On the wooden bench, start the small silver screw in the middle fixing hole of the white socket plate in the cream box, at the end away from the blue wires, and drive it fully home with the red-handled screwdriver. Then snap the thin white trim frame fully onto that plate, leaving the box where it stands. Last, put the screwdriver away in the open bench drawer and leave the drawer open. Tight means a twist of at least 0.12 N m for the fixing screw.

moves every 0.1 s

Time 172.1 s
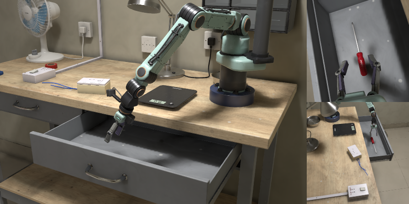C520 R469623517460589521547500588052e532527518

R500429500
R500434501
R500445500
R500458501
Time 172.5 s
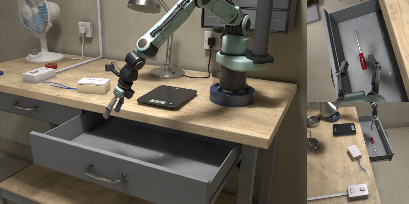C520 R469602517460589521547500588052e537512521

R500473500
R500485500
hold
hold
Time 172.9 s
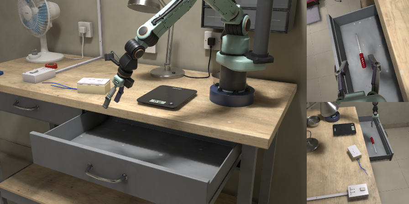C520 R469596517460589521547500588052e539507522

hold
hold
hold
hold
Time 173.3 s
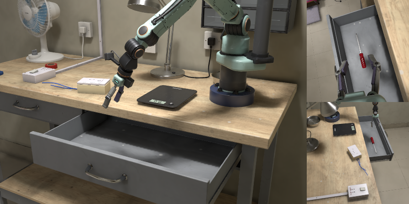C520 R469595517460589521547500588052e539507522

hold
hold
hold
hold
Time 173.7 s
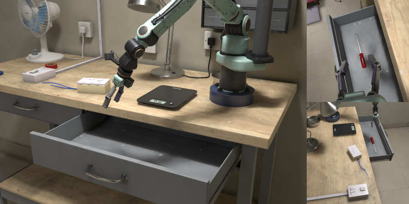C520 R469595517460589521547500588052e539507522

done
